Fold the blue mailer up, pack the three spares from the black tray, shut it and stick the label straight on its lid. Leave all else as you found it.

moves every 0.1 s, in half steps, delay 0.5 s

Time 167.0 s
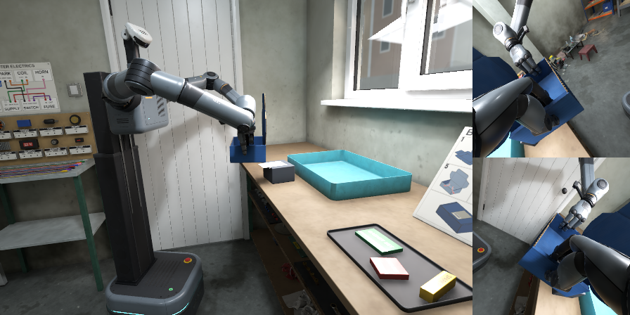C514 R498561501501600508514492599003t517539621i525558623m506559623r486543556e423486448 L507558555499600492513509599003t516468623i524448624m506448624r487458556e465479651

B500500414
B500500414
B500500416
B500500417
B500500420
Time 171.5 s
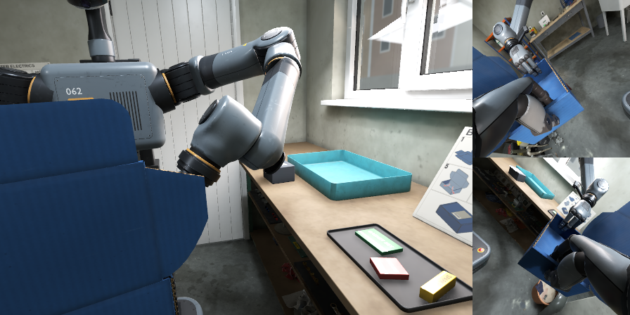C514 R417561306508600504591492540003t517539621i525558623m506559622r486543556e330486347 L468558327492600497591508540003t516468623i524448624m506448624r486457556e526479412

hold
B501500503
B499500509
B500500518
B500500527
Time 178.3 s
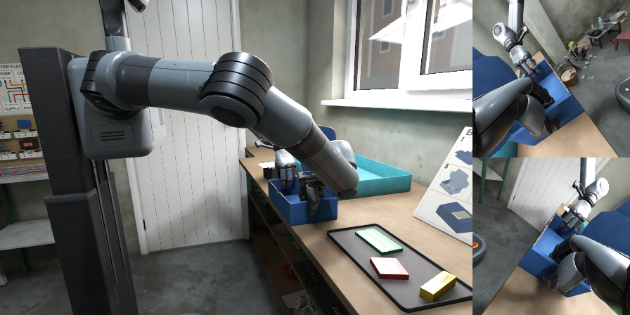C514 R548590430498600508485491598023t517528623i525566624m506567623r487541560e499502351 L541587483501600492484509598026t516477623i525435624m506435624r487458560e473498547

R499426496504504499500t500498500i500502500m500502500 L498434511496498499500t500501500i500498500m500498500
R501442468516528498500t500496500i500504500m500504500 L484452540480498499500r500500501
R505462437527554499500t500497500i500502500m500502500 L470472570463500496500i500499500
R506474421529568498500t500493500i501506500m500506500 L461482586455500493500
R512476421523574500500t500498500i500502500m500502500 L462484584456500490500
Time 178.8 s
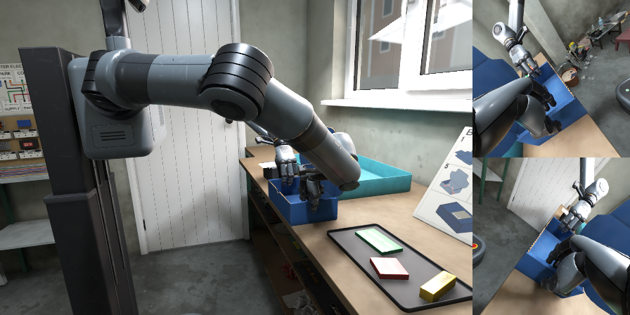C514 R548579430499600508484492598031t517523623i526570625m506570625r487540566e499495349 L541577484502600492484508598031t516477624i526430625m506430625r487460566e472492549

R522482424515574501500t500493500i501507500m500507500 L475492554471498496500
R534490428509570501500t500498500i500502500m500502500 L493500522
R547498434501566502500t500493500i501507500m500507500 L503504501498500501500
R556504442495562504500t500498500i500501500m500501500
R561508457492556507500t500493500i501506500m500506500
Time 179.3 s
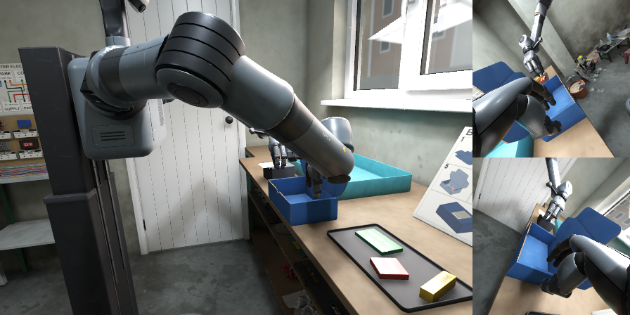C514 R550569418507597525523474594040t517518624i526575625m506575625r487540567e481492328 L535568498506594466484534593033t516478624i526428625m506428625r487460567e455496560

R566514472489552510500t500498500i500501500m500501500 L499500503
R572520487488548515500t500493500i501507500m500507500e573450567
R574526499486546520500t500491500i501510500m500510500
R574532510486546526500i501509500m500509500
R571528515488542526500
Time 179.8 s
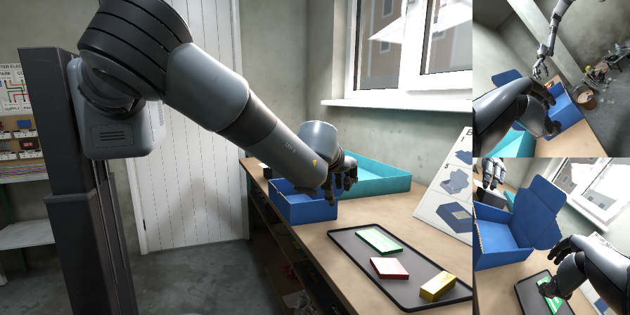C514 R561567400519596519573473563052t517513624i527581625m506581625r487540567e476485325 L534568502507591458485542589033t516478624i526428625m506428625r487460567e453497560

R549514512491528516500
R521500505
R504496499
hold
hold
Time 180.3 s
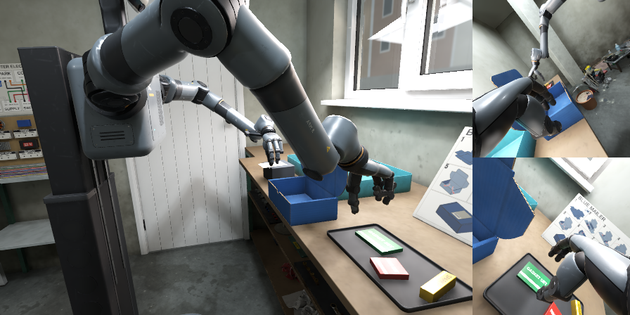C514 R579574399505600504596495527073t517502624i528592625m506592625r487540567e497472351 L533568502507591459485542589033t516478624i526428625m506428625r487460567e453497560

hold
L499502503
R496496501 L496500501
R496494499 L496498499
hold
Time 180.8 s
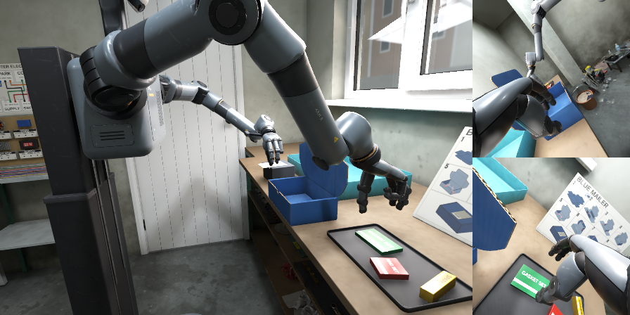C514 R584575399500600500598499519075t516501624i528592625m506592625r487540567e500470357 L533568502507591459485542589033t516478624i526428625m506428625r487460567e453497560

hold
hold
R501530497501498502500t500502500i500499500m500499500
R500560494501496502500t500507501i500497501m500497500r500500499e508562482
R499572492500496500500t500503500i500499500m500499500r500501500e505580473
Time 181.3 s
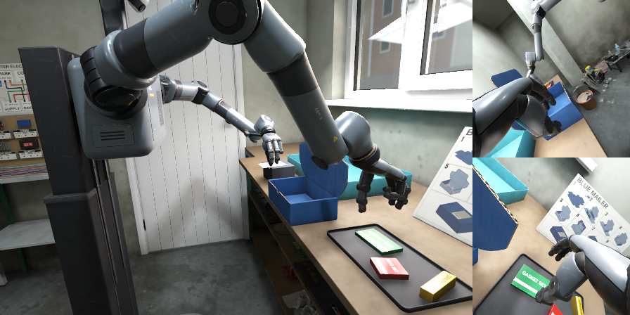C514 R583575400501600500598499519075t516501624i528592625m506592625r487540567e499470356 L533568502507591458485542589033t516478624i526428625m506428625r487460567e453497561

R501564491499498498500t501509500i500496500m500496499r500501498e500572477
R501556496499498498500t500499500i500501500m500499500r500500501 Le504492499
R499546498t500497500i500501500m500501500
R500538500500498500500i500501500
R500534500m500501500
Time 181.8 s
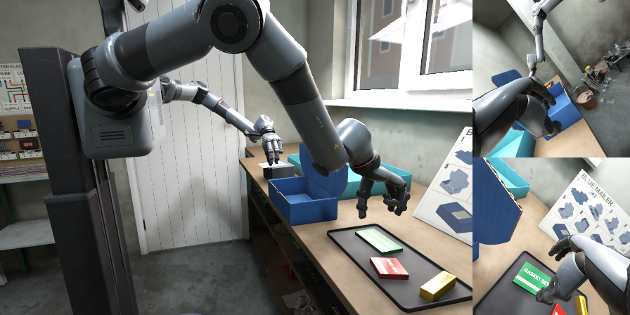C514 R583585399499600500598500521069t517505624i528590625m506591625r487540566e501480354 L533568503507591458485542589033t516478624i526428625m506428625r487460567e453496561

R500520500
hold
hold
Rt500501500i500499500m500497501
Rt500503500i500497500m500495501
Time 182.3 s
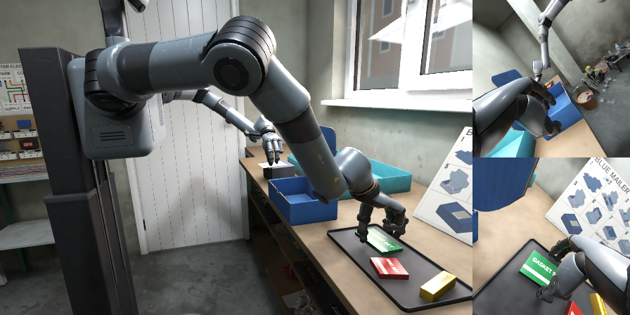C514 R583597398500600500597500523070t517504624i528590625m506591625r487540567e501491353 L533568503507591458485542589033t516478624i526428625m506428625r487460567e453495560

Rm500495500
Rt500504500i500496500m500495500
Rt500504500i500496500m500495500
Ri500496500m500495500
Rt500504500i500496500m500495500
Rt500504500i500496500m500495500
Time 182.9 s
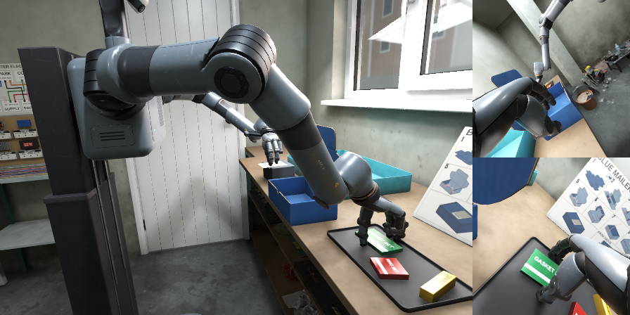C514 R583597398500600500597500523066t517505624i527587625m506588625r487540567e501492353 L533568503507591458485542589033t516478624i526428625m506428625r487460567e453495560

Ri500496500m500495500
Rt500504500i500496500m500495500
Rt500505500i500495500m500495500
Rt501500500m500501500
Ri500495500m500501500
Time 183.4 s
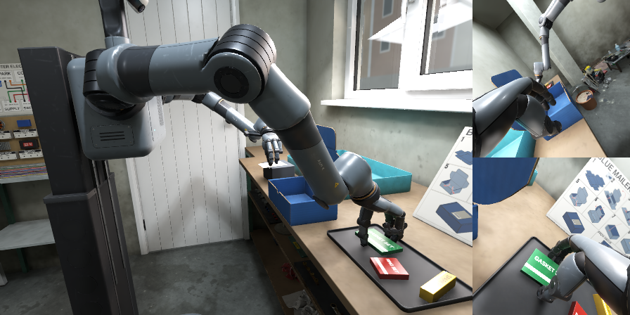C514 R583597398500600500597500523059t516507624i527583625m506582625r487540567e501492353 L533568503507591458485542589033t516478624i526428625m506428625r487460567e453495560

Rt501504500i500498500m500498500
Rt501511500i500496500m500494499r500500498
Rt501519499i499492499m500491498r500500497
Rt501520498i499491499m500491498
Rt501520498i499490499m500490498r500500497
Rt501520498m500490498r500500497
Ri499490499r500500497
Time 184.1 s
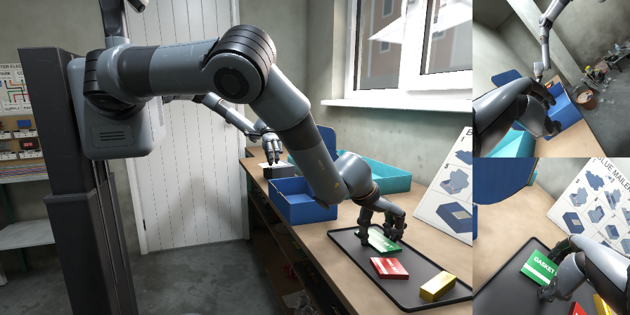C514 R583597399500600500597500523055t517508624i527580625m506579625r487540567e501492353 L533568503507591458485542589033t516478624i526428625m506428625r487460567e453495560

Rr500500497
R499500498
R497468499m500490498r500500497
R492432503
R469416509500502500500e478440469
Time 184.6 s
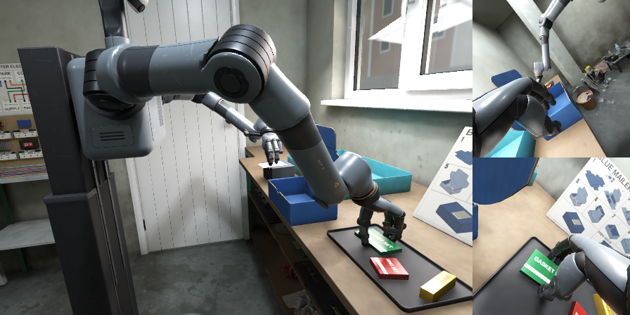C514 R583597398500600500597500523052t517510624i526579625m506578624r487540562e501492353 L533568503507591458485542589033t516478624i526428625m506428625r487460567e453495560

R442422516500504500500t501520498r500501498e468446458
R413432523500504500500e460448453
R394440530501506502500
R387450540501506502500r500502499
R396458554501506502500
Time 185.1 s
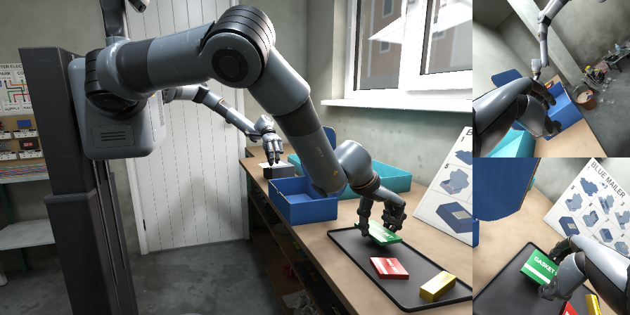C514 R579584400500600500598500522052t516510624i526578625m506578625r487540558e499483349 L533568503507591458485542589033t516478624i526428625m506428625r487460567e453495560

R419470576e505482515
R442484599499502503500e534488547
R465496623e556498578
R480504633498500501500e563508599
R484504640e559512611
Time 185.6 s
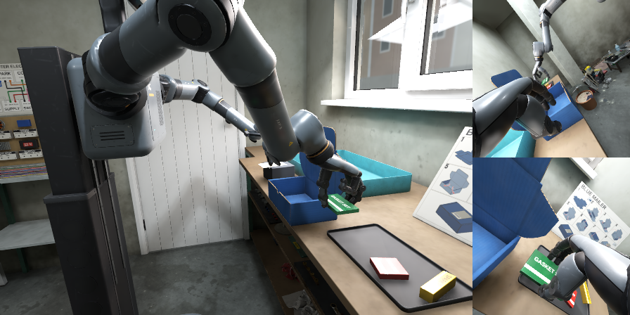C514 R553570410501600501599499516052t516510624i526578625m506578625r486543556e489473339 L533568502507591458485542589033t516478624i526428625m506428625r487460567e454495560

R484504640e548514617
R483504638e537518614
R485504629e525520610
R490504580
R497500527
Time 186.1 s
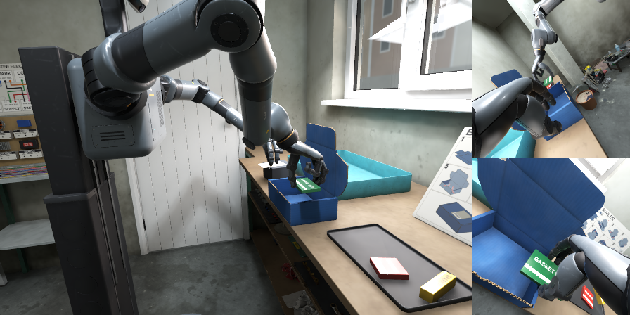C514 R545569440500600500599500516052t516510624i526578625m506578625r486543556e502473360 L533568503507591458485542589033t516478624i526428625m506428625r487460567e453495560

hold
hold
hold
hold
R500500500
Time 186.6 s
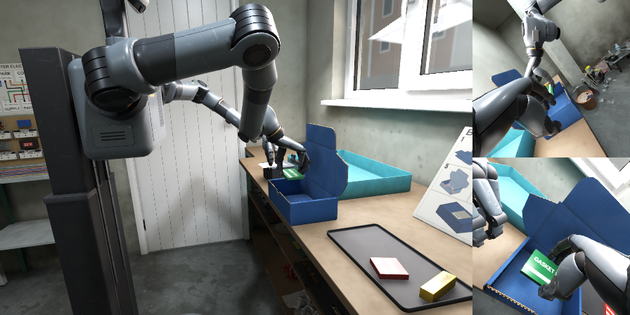C514 R542570466500600499599500516052t516510624i526578625m506578625r486543556e508477382 L533568503507591458485542589033t516478624i526428625m506428625r487460567e453496560

hold
hold
hold
hold
hold
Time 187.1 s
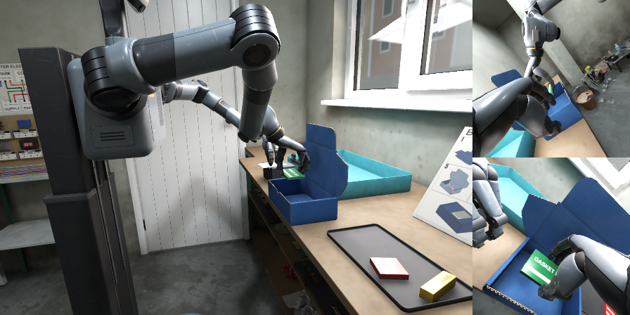C514 R542570465500600500599500516052t516510624i526578625m506578625r486543556e508477381 L533568503507591458485542589033t516478624i526428625m506428625r487460567e453496560

R506532511
R513564519
R511580519e507556538
R509578514e504554528
R505572507e503552520
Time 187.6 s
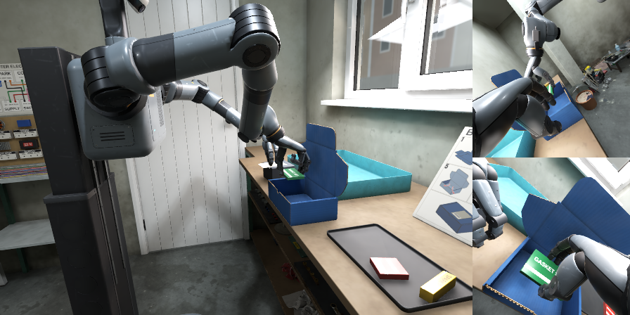C514 R543570466500600500599500516052t516510624i526578625m506578625r486543556e508477381 L533568503507591458485542589033t516478624i526428625m506428625r487460567e453496560

R500564500e499544515
R499548498
R499536498t501515499i500493499m500492499
R500520500t500505500i500498500m500497500
Rt500499500i500501500m500501500
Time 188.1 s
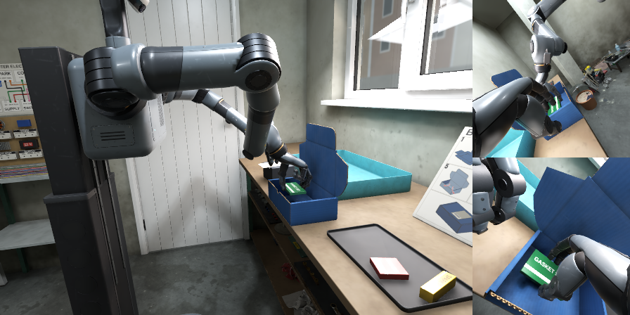C514 R545591469500600500599501516052t516510624i526578625m506578625r486543556e509491389 L533568503507591458485542589033t516478624i526428625m506428625r487460567e453496560

Rt500499500i500502500
Rt500499500i500502500m500502500
Rt500499500i500503500m500503500
Rt500495500i501508500m500508500r500499502
Rt501494500i501511500m500511500r500499505
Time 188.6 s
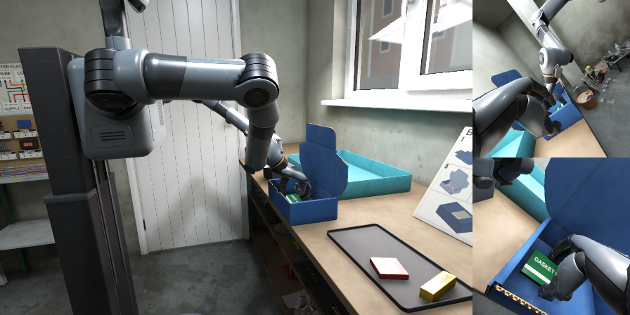C514 R545597469500600500599500516055t516507624i526579625m506579625r486543556e509497390 L533568503507591458485542589033t516478624i526428625m506428625r487460567e453495560

Rt501496500i501511500m500511500r500497507
Rt501501500m500509500r500498507
Rt500503500i500500499r500499505
Rt500503500i500497500r500500503
Rm500501500r500500502
Rt500506500i500498500m500497500
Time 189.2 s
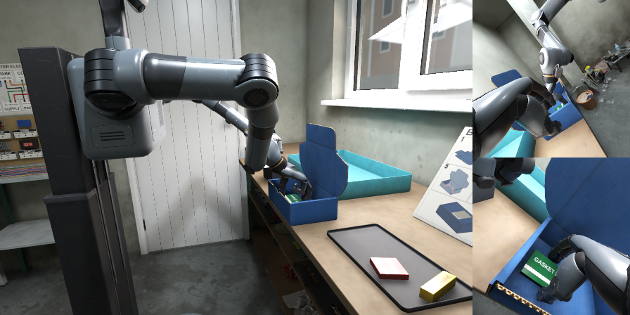C514 R545597469500600500599500516071t516502624i527590625m506588624r487541561e509497390 L533568503507591458485542589033t516478624i526428625m506428625r487460567e453495560

Rt501513500i500495500m500493500r500501498
R500494500t501520499i499492500m500489499r500500497
R497458499t501515499i499492500m500490499
R497420499t500507499r500500497e502440482
R495404493t500498500i500498500m500498501r500500497e499426475
R496408482t500497500m500500501e496434465
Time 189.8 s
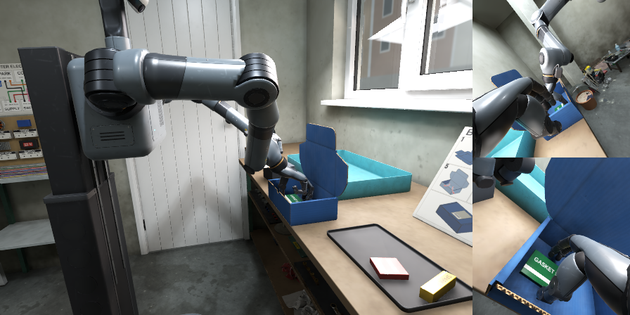C514 R545597469500600500599500516065t516507624i527588625m506590624r487540566e509497390 L533568503507591458485542589033t516478624i526428625m506428625r487460567e453495560

R498426454r500501500e492444448
R502446423r500500502e486450426
R506468392r500500503e478460404
R507482372r500500503e468472388
R508488361m500499500e456476384
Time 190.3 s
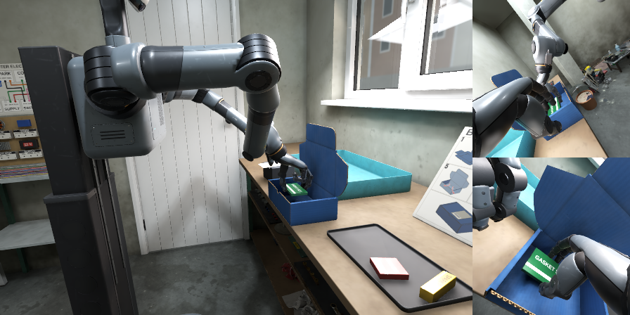C514 R544579467500600500599500516056t517512624i527584625m506585625r487540561e509483384 L533568503507591458485542589033t516478624i526428625m506428625r487460567e454496560

R506490362e444480386
R510490369500494500500t500499500i500501500m500501500r500500501e436486391
R516494378501486502500t500498500r500499502
R526500389499470503500t500493500i501505500m500505500e431502414
R539506401498454501500t500496500i500502500m500501500e444506437
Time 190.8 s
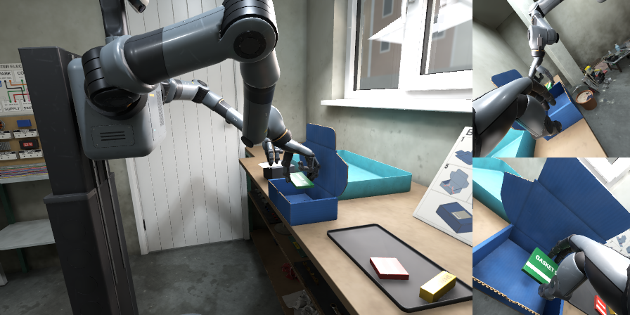C514 R546570438500600500599500516057t517511624i527584625m506585625r487541564e501473358 L533568502507591458485542589033t516478624i526428625m506428625r487460567e453495560

R547512413499442503500t500494500i500505500m500504500e464496466
R546512428501440502500e492474503
R534504458501460497500e501480508
R514498486e496508495
Re489528481
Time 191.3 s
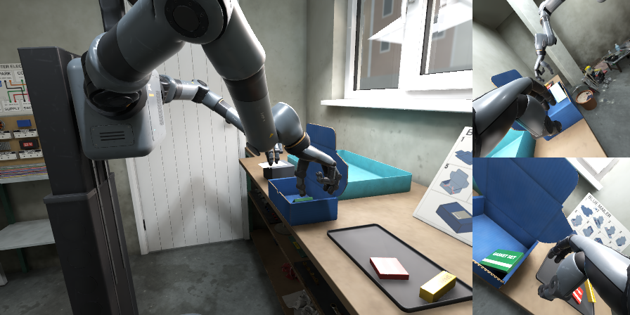C514 R550569409500600500595500532063t517508624i527586625m506587625r487540566e484473334 L533568502507591458485542589033t516478624i526428625m506428625r487460567e453495560

Re487534477
Re488536479
Re489534483
R498500501500498500500e487536481
Re488536483
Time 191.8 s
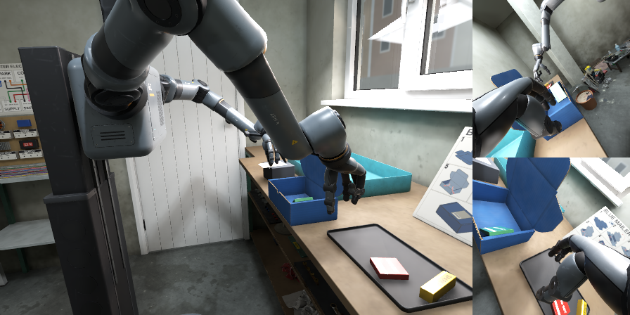C514 R558570397500600500579500562070t517504624i527590625m506590625r487540566e482472333 L533568503507591458485542589033t516478624i526428625m506428625r487460567e453496560

Re488538485
R500500500498500501500e488544485
Re489542487
Re490540491
Re488542490 Le500504500
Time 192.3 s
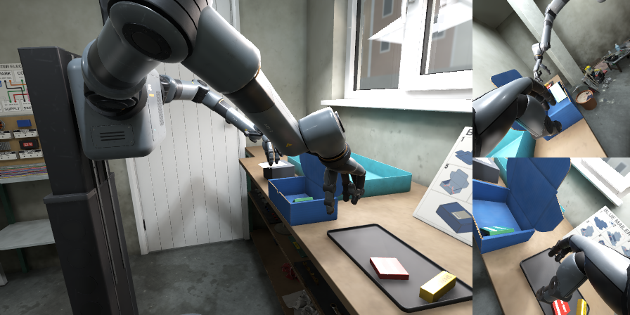C514 R558570397500600500578500562070t517504624i527590625m506590625r487540566e479482327 L533568503507591458485542589033t516478624i526428625m506428625r487460567e453495560

Re487544492 Le500500500
Re490544495
Re488550496
Re486554497
R499500503500498500500e485558499
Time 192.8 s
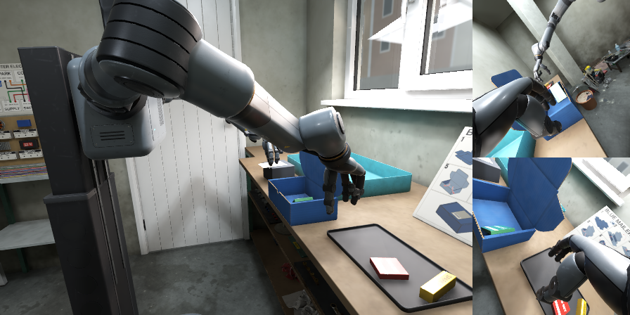C514 R558570397500600500578500562070t517504624i527590625m506590625r487540566e475493324 L533568503507591458485542589033t516478624i526428625m506428625r487460567e453496560

Re487560505
Re486566509
R502502495500498500500m500501500e485566512
R521506469498474501500e499530509
R540510441498448501500t500499500i500501500e521496512
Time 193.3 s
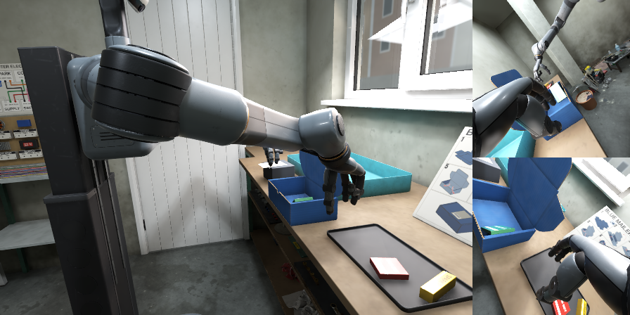C514 R558570397500600500579500562070t517504624i527590625m506590625r487540566e472506323 L533568503507591458485542589033t516478624i526428625m506428625r487460567e453496560

R554510425500434500500
R558510424502430499500t500499500i500501500m500501500
R553508428502432499500i500501500
R549506434500438500500
R533504454500454500500
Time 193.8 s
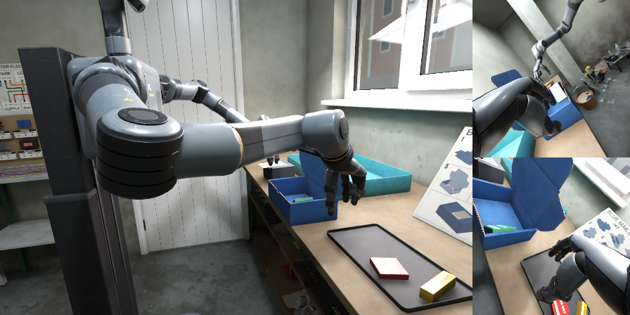C514 R562572390499600499565501576071t517503624i528590625m506591625r487540566e471517326 L533568503507591458485542589033t516478624i526428625m506428625r487460567e453496560

R514502480
R502500493497496499500
hold
hold
R502520499
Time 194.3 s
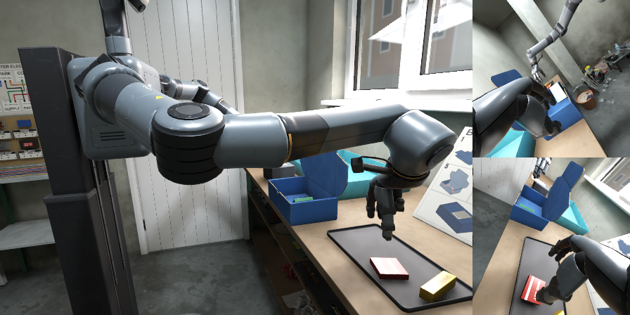C514 R575574373500600501514499599073t516502624i528591625m506591625r487540566e488517340 L533568503507591459485542589033t516478624i526428625m506428625r487460567e453496560

R504550499500498500500
R502566499500496500500
R503566501
R503558501
R500550500500498500500
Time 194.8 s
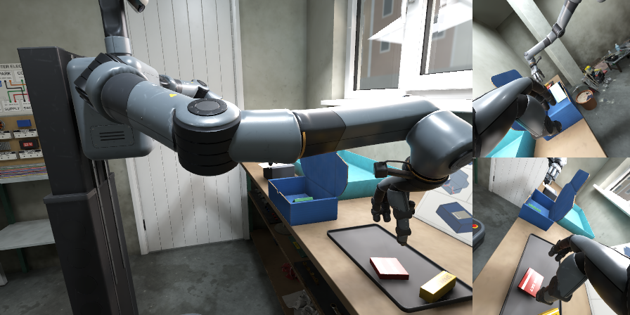C514 R575576372500600500513500599073t516502624i528591625m506591625r487540566e489517341 L533568502507591458485542589033t516478624i526428625m506428625r487460567e453496560

R500542500
R500536500
R502524499
hold
R500502500
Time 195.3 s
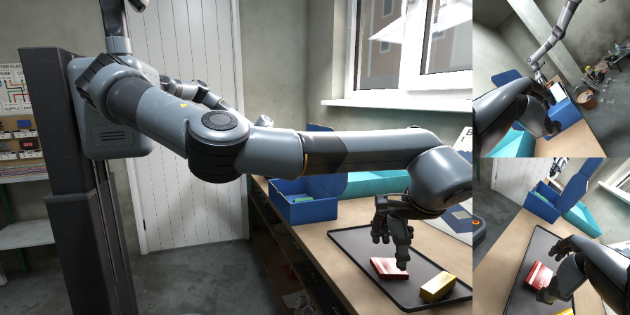C514 R575592372500600501510500599073t516502624i528591625m506591625r487540566e492522348 L533568502507591458485542589033t516478624i526428625m506428625r487460567e453496560

Rt500501500
Rt500505500i500496500m500495500
hold
Rt500505500i500496500
Rt500505500i500496500m500495500
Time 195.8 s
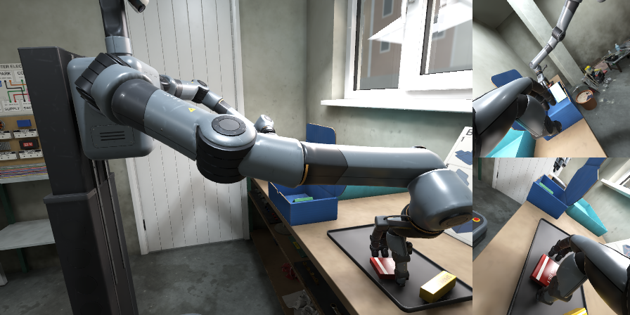C514 R576597372500600501510499600073t516502624i528591625m506591625r487540566e493524352 L533568503507591458485542589033t516478624i526428625m506428625r487460567e453496560

Rt500505500i500495500m500495500
Rm500495500
Rt500504500i500495500m500495500
Rt500504500i500495500m500495500
Rt500504500m500495500
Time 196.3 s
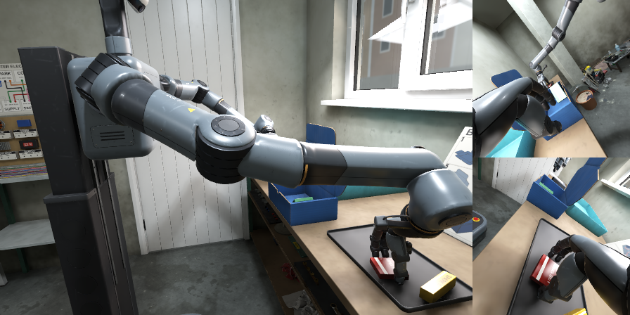C514 R576597372500600501510499600064t517507624i527587625m506588625r487540566e493524352 L533568503507591458485542589033t516478624i526428625m506428625r487460567e453496560

Rt500499500i500501500m500495500
Rt501505500i500498500m500498500
Rt501512499i500495499m500496499r500501498
Rt501520497i499491499m500493498r500500497
Rm500492498
